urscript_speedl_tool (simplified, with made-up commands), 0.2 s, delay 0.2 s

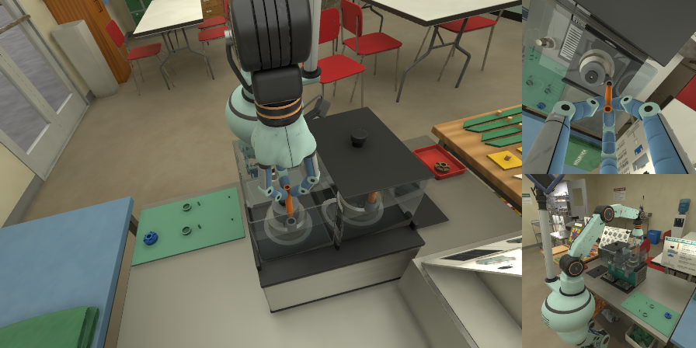R -3 335 292, 0 100 -1, 21 0 -98, 8, tips 0 -14 145, 10 6 144, -9 5 144. Base. Camera 1418, -10 70 70, 99 15 0

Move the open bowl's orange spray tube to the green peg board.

speedl(in_tool([-0.102, -0.098, -0.167, 0.00, 0.00, -0.08]), a=5)
rq_move(255)
set_thumb([0.000, 0.000, 0.000])
set_index([0.000, 0.000, 0.000])
set_middle([0.000, 0.000, 0.000])
set_base([0.000, 0.000, 0.00])
